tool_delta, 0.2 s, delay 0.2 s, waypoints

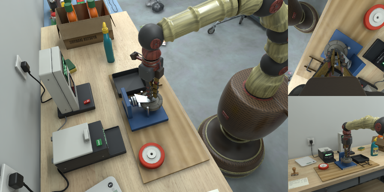R 9 635 542, -1 100 0, -60 0 -80, 8. Camera 754, -3 77 64, 100 3 0

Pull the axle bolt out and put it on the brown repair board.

R499500500500500444492
